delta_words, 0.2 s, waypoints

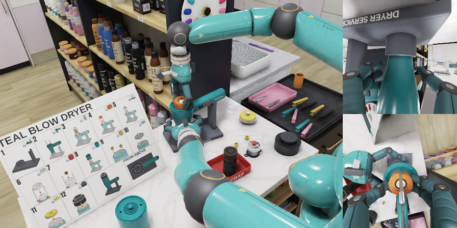R -7 562 815, -3 100 0, -36 -1 93, 40, tips 0 -28 144, 12 30 146, -12 29 146. L -10 650 812, -9 34 94, -100 0 -9, 74, tips 0 46 145, 12 -45 147, -12 -45 147. Base. Camera 735, -5 60 80, 100 8 0

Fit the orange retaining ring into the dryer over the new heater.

R right 1 down 2 away 1 tipaway 0 close 15t500513496i500488497m500490498 L left 1 away 1 open 1t500500500i500500500m500500500 B500500500
